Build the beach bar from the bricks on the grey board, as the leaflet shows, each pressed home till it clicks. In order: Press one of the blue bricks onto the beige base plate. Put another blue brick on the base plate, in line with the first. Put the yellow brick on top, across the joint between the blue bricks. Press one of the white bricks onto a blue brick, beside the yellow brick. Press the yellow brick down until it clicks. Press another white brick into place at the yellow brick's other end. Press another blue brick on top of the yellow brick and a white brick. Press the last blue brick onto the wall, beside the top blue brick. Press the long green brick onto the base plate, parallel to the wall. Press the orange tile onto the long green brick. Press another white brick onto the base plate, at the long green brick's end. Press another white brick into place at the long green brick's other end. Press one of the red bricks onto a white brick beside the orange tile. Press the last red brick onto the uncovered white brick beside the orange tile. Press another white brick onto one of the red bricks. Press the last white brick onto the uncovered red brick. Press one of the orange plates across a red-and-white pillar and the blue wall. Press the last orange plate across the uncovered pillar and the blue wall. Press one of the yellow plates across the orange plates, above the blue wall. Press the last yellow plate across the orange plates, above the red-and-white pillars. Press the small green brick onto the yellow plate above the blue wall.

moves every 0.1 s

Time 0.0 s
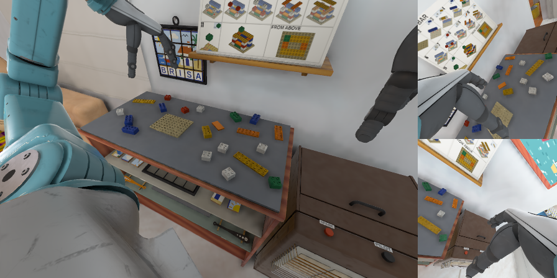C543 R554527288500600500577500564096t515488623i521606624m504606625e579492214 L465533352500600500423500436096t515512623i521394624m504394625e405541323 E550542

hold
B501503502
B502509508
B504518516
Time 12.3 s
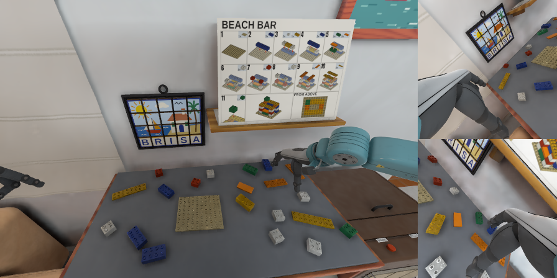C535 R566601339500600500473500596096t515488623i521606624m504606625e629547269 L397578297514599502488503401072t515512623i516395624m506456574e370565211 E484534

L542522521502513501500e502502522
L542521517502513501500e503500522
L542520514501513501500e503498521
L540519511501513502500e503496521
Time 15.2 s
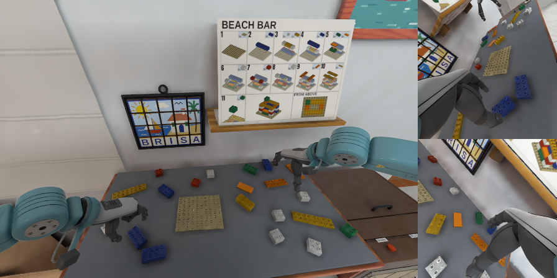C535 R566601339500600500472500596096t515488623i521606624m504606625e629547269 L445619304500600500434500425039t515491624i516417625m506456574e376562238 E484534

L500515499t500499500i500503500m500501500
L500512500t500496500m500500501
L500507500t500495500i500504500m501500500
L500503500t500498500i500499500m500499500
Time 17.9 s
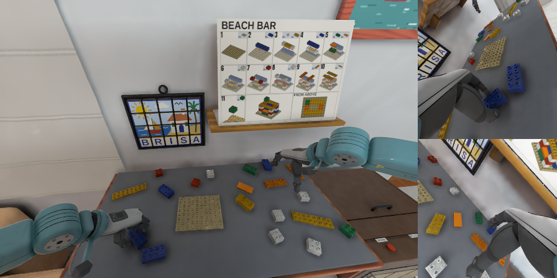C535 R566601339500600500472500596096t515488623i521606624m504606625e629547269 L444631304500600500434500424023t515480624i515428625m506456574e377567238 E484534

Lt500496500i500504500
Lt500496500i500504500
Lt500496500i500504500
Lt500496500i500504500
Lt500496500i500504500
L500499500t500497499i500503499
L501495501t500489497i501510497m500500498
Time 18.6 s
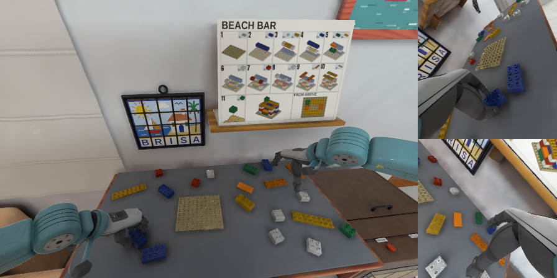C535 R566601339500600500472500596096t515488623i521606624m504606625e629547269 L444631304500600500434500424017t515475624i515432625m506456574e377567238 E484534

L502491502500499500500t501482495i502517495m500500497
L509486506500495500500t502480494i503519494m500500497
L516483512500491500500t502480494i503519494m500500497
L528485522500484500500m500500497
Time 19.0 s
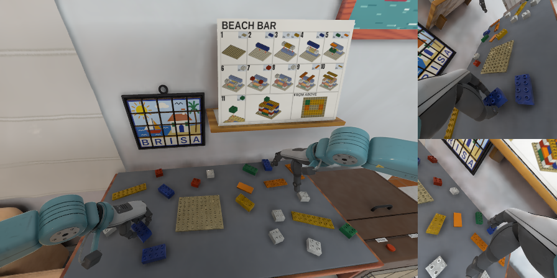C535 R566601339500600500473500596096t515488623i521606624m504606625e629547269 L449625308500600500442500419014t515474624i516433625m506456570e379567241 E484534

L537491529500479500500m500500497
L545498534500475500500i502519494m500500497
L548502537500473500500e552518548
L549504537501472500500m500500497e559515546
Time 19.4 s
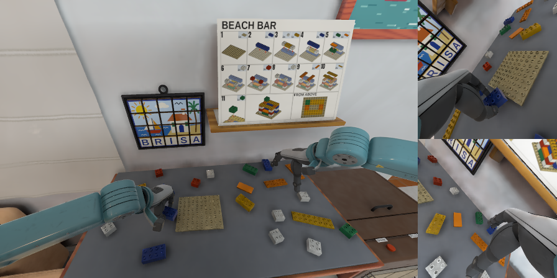C535 R566601339500600500473500596096t515488623i521606624m504606625e629547269 L468624322500600499474499403014t515474624i516433625m506456567e395573259 E484534

L546505536501473500500
L539506529501477500500
L530507522501483500500m500500497
L517507513500490500500
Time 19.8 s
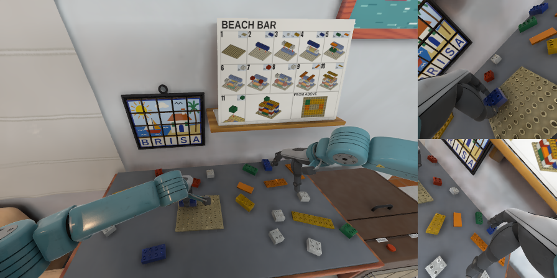C535 R566601339500600500473500596096t515488623i521606624m504606625e629547269 L482626333500600500502500400014t515474624i515433625m506456565e418578271 E484534

L508506507500495501500
hold
L500502500501500500500
hold
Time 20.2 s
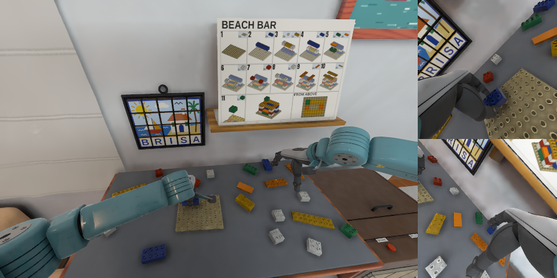C535 R566601339500600500472500596096t515488623i521606624m504606625e629547269 L484627334500600500506500400014t515474624i515433625m506456563e422578272 E484534

hold
hold
L501501499
L501501498500499500500
hold
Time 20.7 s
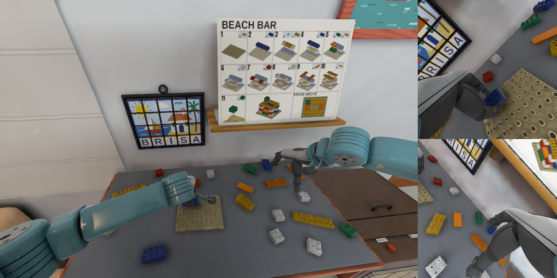C535 R566601339500600500472500596096t515488623i521606624m504606625e629547269 L484628334500600500507500400014t515474624i515433625m506456563e421579272 E484534

L500500498
hold
L500501500
L500502500
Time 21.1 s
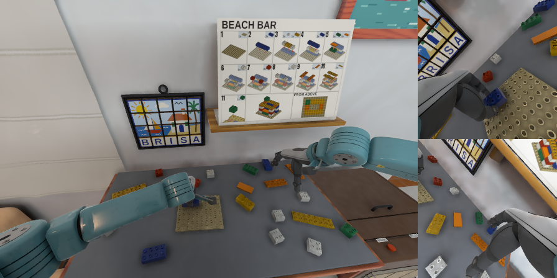C535 R566601339500600500472500596096t515488623i521606624m504606625e629547269 L484628334500600500507500400014t515474624i515433625m506456563e421579272 E484534

L500503500
hold
hold
L500499500
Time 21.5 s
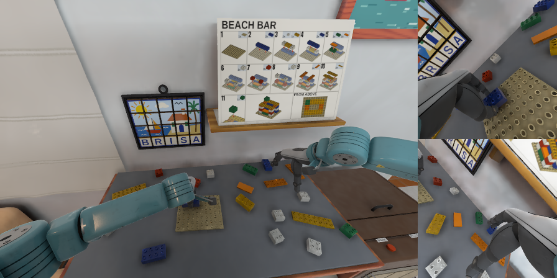C535 R566601339500600500472500596096t515488623i521606624m504606625e629547269 L484628334500600500507500400014t515474624i515433625m506456563e421579272 E484534

L500498500
L499498501
hold
hold
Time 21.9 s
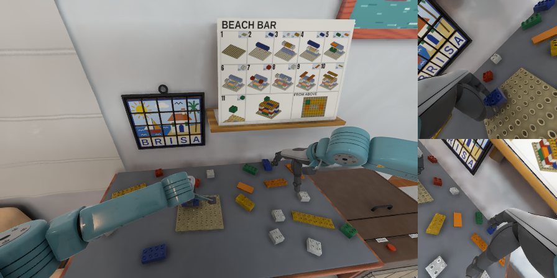C535 R566601339500600500472500596096t515488623i521606624m504606625e629547269 L484628334500600500507500400014t515474624i515433625m506456563e421579272 E484534

L500502500
L500503500
L500503500
hold
hold
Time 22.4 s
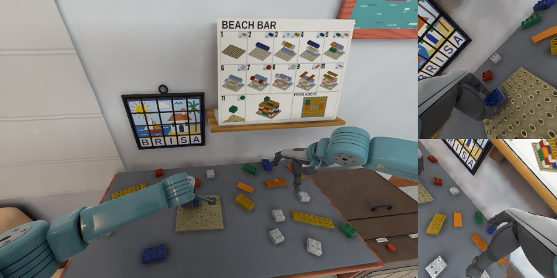C535 R566601339500600500472500596096t515488623i521606624m504606625e629547269 L484628334500600500507500400014t515474624i515433625m506456563e421579272 E484534

L500506500t503473491i504526491m500499500
L500510500t503471490i504528490
L500514500i504528489
L500517500
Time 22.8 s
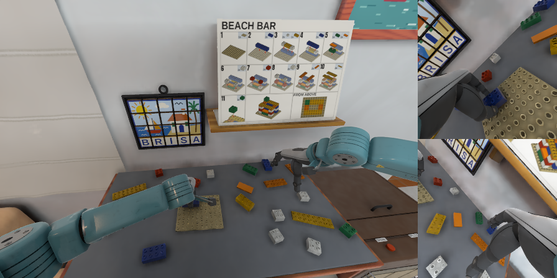C535 R566601339500600500472500596096t515488623i521606624m504606625e629547269 L484630334500600501507501400014t514474624i515434624m506455563e422580272 E484534

hold
L499513499
L499508499e499499500
L499503499
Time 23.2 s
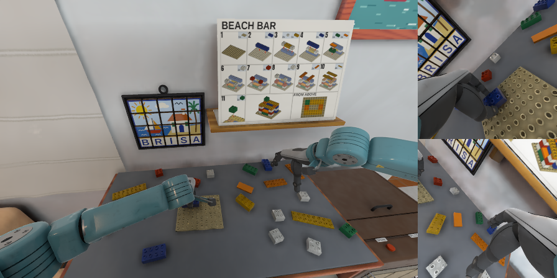C535 R566601339500600500472500596096t515488623i521606624m504606625e629547269 L484630334500600501507501400014t515474624i515434624m506455563e422580272 E484534

L499502499
L500503499
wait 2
L500503499499501500500
hold
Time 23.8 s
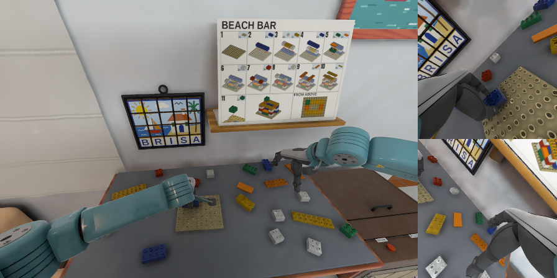C535 R566601339500600500472500596096t515488623i521606624m504606625e629547269 L484630334500600500507500400015t515474624i515434624m506455563e421579272 E484534

hold
Lt501484496i502514496
L500502499t499500500i500501500
L500501499t500501500i500499500
L500500500t500502500i500499500
L500497500t500502500i500499500
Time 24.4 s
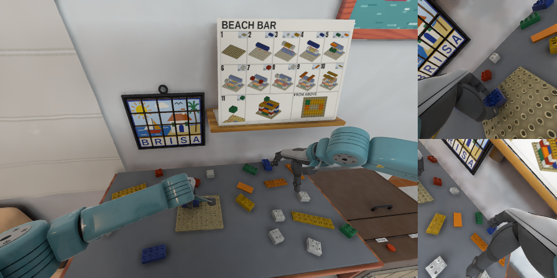C535 R566601339500600500472500596096t515488623i521606624m504606625e629547269 L484630334500600500506500400018t515476624i515431625m506455563e421579272 E484534

L499494499t500502500i500498500
L498488496t500509500i500491500m500501504
L495485492500499500500t500510500i500488500m500501506
L489486482500497500500i500491500
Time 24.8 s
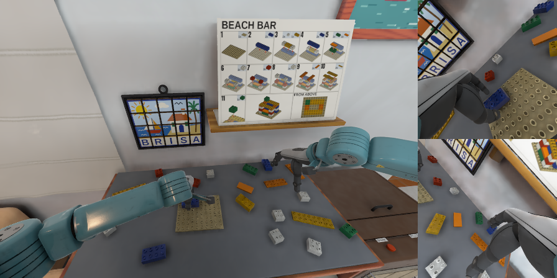C535 R566601339499600500472500596096t515488623i521606624m504606625e629547269 L482625331500600500507500400030t515484624i515422625m506456567e419578272 E484534

L483490470500496500500m500500506
L476495458500495500500m500500505e470503484
L472499450500494500500m500500505e467505479
L470503446500494500500e467507475
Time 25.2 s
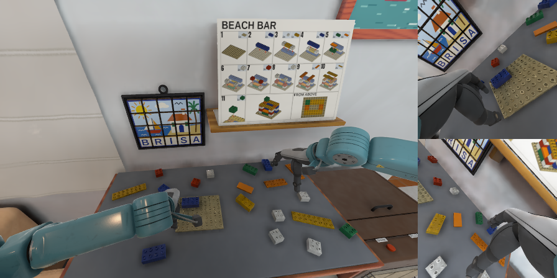C535 R566601339499600500472500596096t515488623i521606624m504606625e629547269 L474623316501600501514500401034t515487624i515420625m506456573e408579266 E484534

L470504447499494501500
L474506453499494501500
L479506462499495500500
L486506476499497500500
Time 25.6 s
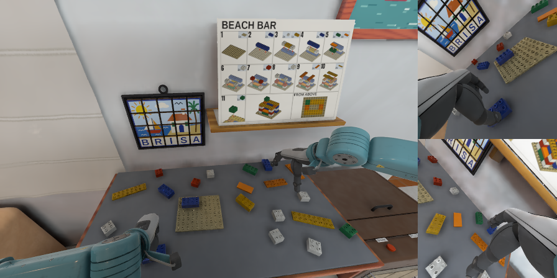C535 R566601339499600500472500596096t515488623i521606624m504606625e629547269 L462625296501600501522500402034t515487624i515420625m506456574e397583255 E484534

L493505487
L497503495
L499501498
hold
hold
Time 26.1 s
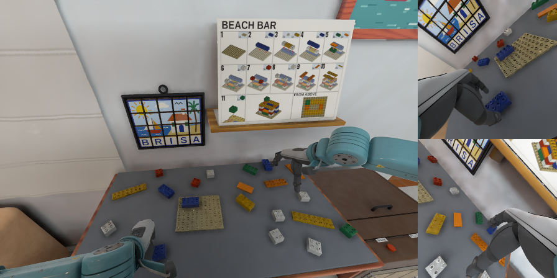C535 R566601339500600500472500596096t515488623i521606624m504606625e629547269 L461625293500600500523500403034t515487624i515420625m506456574e395583252 E484534

hold
L500505500t500495500i500505500
L500509500
L500511500
L500511500t500496500i500504500
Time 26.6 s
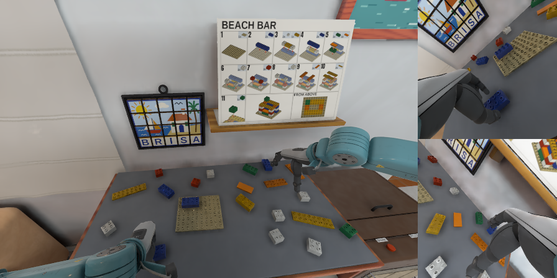C535 R566601339500600500472500596096t515488623i521606624m504606625e629547269 L461628293500600500523500403028t515483624i515424625m506456574e395585252 E484534

L500509500t500496500i500504500e501501500
L500505500
Lt500496500i500504500
L500501500t500496500i500504500
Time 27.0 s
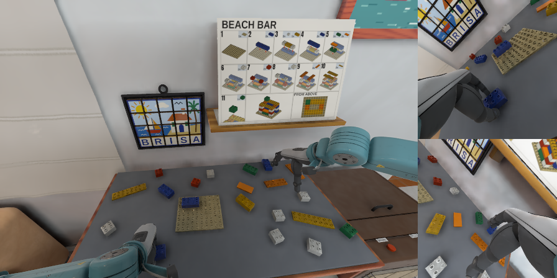C535 R566601339500600500472500596096t515488623i521606624m504606625e629547268 L461631293500600500523500403023t515480624i515428625m506456574e395585251 E484534

Lt500496500
Lt500496500i500504500
Lt500496500i500504500
L501499500t500501500i500501500
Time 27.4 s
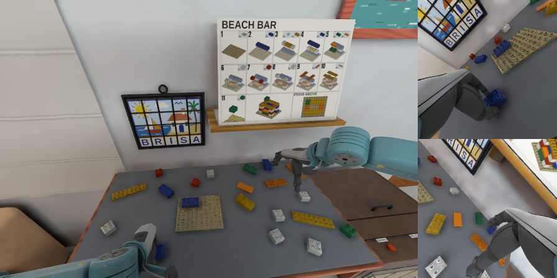C535 R566601339500600500472500596096t515488623i521606624m504606625e629547268 L461631293500600500523500403017t515475625i515431625m506456574e395585251 E484534

L502497502t501493499i501506499m500500499
L504494505t501485496i502514496m500500497
L511490512500501501500t502478494i503519494
L520487521500502501500t502480494m500500497
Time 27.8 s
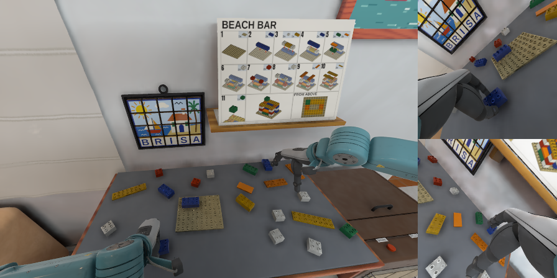C535 R566601339500600500473500596096t515488623i521606624m504606625e629547269 L463629296500600500522500402014t515474624i515433625m506456572e397584254 E484534

L531486532500503500500t502480494i503520494m500500497
L538487541500504500500m500500497e535491532
L542488545501505500500m500500497e540488532
L543489546501506500500m500500497e542488528
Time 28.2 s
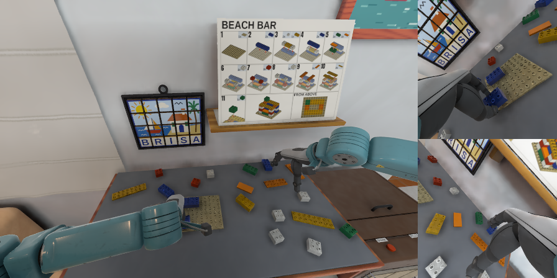C535 R566601339500600500472500596096t515488623i521606624m504606625e629547269 L478623311499600500517500401014t515473624i516433625m507456568e412581267 E484534

L543492546500506499500e543489524
L542495545500505499500m500500497e544489521
L537501540501504499500e541492515
L531507532501504500500m500500497e534490511
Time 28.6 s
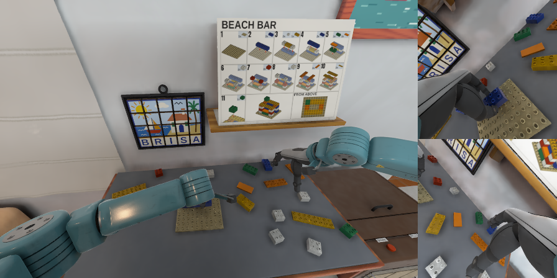C535 R566601339500600500473500596096t515488623i521606624m504606625e629547269 L497622331500600499509499400014t515473624i516433625m507456565e430577275 E484534

L520512521e522490508
L510515512e512496503
L503514505
L501509501
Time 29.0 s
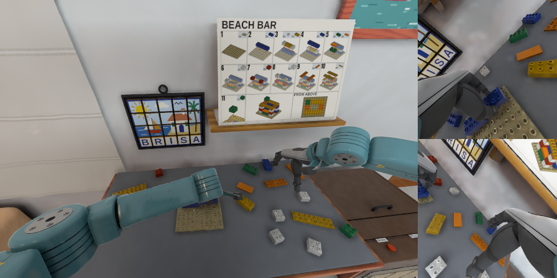C535 R566601339500600500472500596096t515488623i521606624m504606625e629547268 L501627335499600499507500400014t515473624i516433625m507456563e437575277 E484534

L500505500
hold
hold
hold
L498500498500499500500
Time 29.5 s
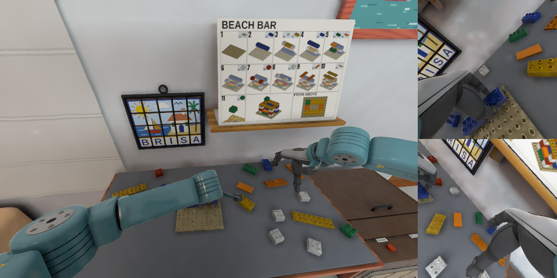C535 R566601339500600500472500596096t515488623i521606624m504606625e629547269 L501628335500600500508500400014t515473624i516433625m507456563e437575277 E484534

L496501497500498500500
L496501497500497500500
L497500498
L498500499
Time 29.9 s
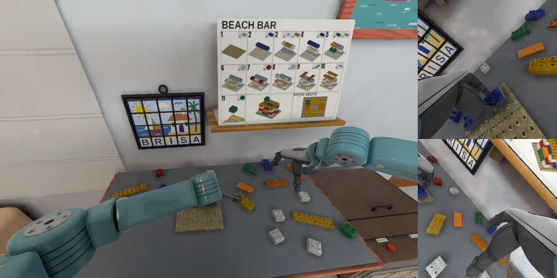C535 R566601339500600500472500596096t515488623i521606624m504606625e629547269 L500628334500600500511500401014t515473624i516433625m507456563e436576277 E484534

L499501500
L500502500
L501502500
hold
hold
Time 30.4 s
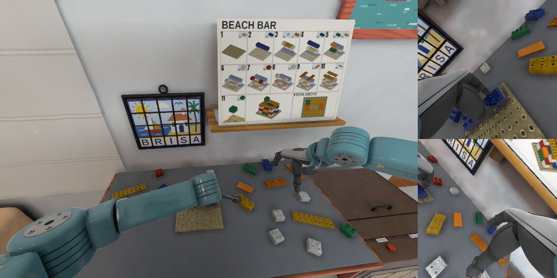C535 R566601339500600500472500596096t515488623i521606624m504606625e629547269 L499628334500600500511500401014t515473624i516433625m507456563e436576277 E484534

hold
L500499500
L500498500t503480494m500499500
hold
L499499501
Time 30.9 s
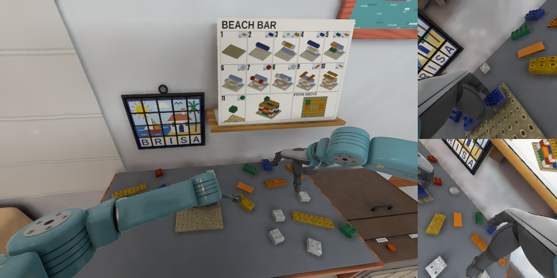C535 R566601339500600500472500596096t515488623i521606624m504606625e629547269 L499628334500600500510500401014t516473624i516433625m507455563e436576277 E484534

L499500501
L500501501
L500502500
L500503500
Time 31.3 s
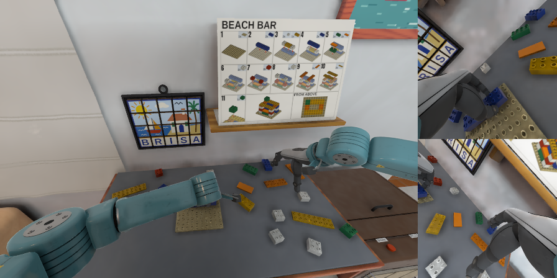C535 R566601339500600500472500596096t515488623i521606624m504606625e629547269 L499628334500600500510500401015t516473624i516433625m507455563e436576277 E484534

hold
hold
L500506500t503476492i503523492
L500510500t504471489i504528489
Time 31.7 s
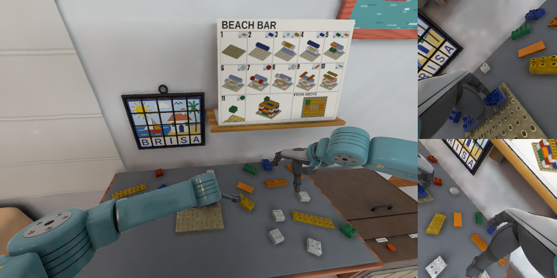C535 R566601339500600500472500596096t515488623i521606624m504606625e629547269 L499629335500600500510500401015t515473624i516433625m507455563e436577277 E484534

L500514499500500500500t504470489i504528489
L500516500i502528489
L501515499499501500500t501471489
hold
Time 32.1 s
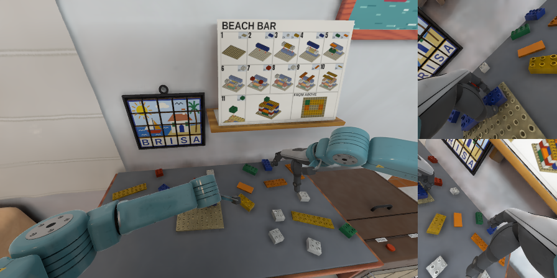C535 R566601339500600500472500596096t515488623i521606624m504606625e629547269 L500630335501600501510501401014t514472624i517433625m507455563e436578277 E484534

L497508499
L496503499
L497502499
hold
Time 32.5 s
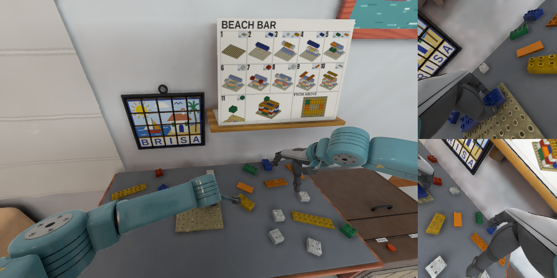C535 R566601339500600500472500596096t515488623i521606624m504606625e629547269 L500630335500600500509500400014t513473624i516433625m507455563e436577276 E484534

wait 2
L498502500t503477493i503522493
L498501500t501492498i501508498
Lt500501500i500499500
L499499500t500501500i500499500
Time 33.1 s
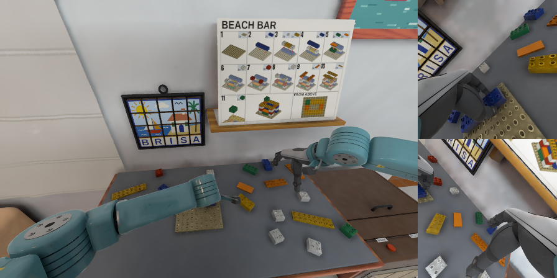C535 R566601339500600500472500596096t515488623i521606624m504606625e629547269 L499630335500600500510500400016t513474624i516432625m507455563e436577276 E484534

L500496500t500502500i500498500
L501492500t500502500i500498500
L504487500500502500500t501507500i500495500m500501502e499491504
L509484500500506500500t501512500i499489500m500501505e500489505
